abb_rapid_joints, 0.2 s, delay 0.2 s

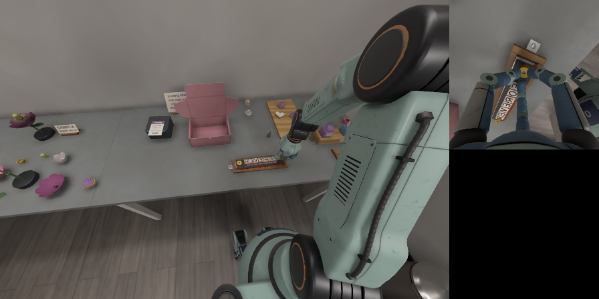R joints 16 25 121 4 27 165, 381 -117 60, 0 0 -100, -100 8 0, 16, tips 0 -14 146, 12 7 147, -19 5 149. Torso joints 283. Base. Head -6 57. Camera 42 203 700, 54 -5 -84, -10 -100 0
MoveAbsJ [16.1,25.4,121.1,3.9,26.6,164.8], vmax, fine, tool0;
g_MoveTo 16.0;
Set_thumb [0.0,-14.0,146.4];
Set_index [12.2,7.2,146.8];
Set_middle [-19.2,4.8,148.5];
Set_torso [282.7];
Set_base [0.0,0.0,0.0];
Set_head [-5.6,57.4];

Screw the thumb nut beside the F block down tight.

MoveAbsJ [16.0,24.4,121.0,3.5,27.8,139.3], vmax, fine, tool0;
g_MoveTo 13.0;
Set_thumb [0.0,-13.8,146.8];
Set_index [12.4,7.4,146.8];
Set_middle [-12.9,7.3,146.7];
Set_base [-0.1,-0.1,0.0];
